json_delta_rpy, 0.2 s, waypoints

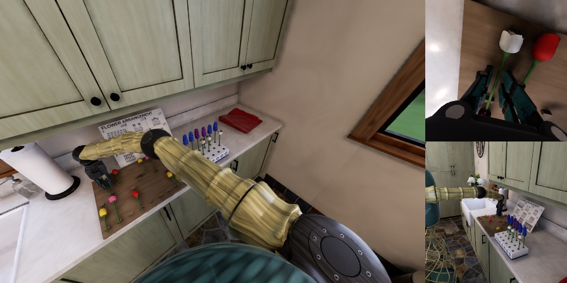R 869 228 38, -13 -2 -99, 13 -99 0, 23. Base. Camera 123 -45 770, 65 -41 -64, -53 -85 0

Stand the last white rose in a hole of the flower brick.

{"arm": {"position": {"x": -0.4, "y": -0.4, "z": -2.3}, "rotation": {"roll": 0.0, "pitch": -0.2, "yaw": 0.0}}}
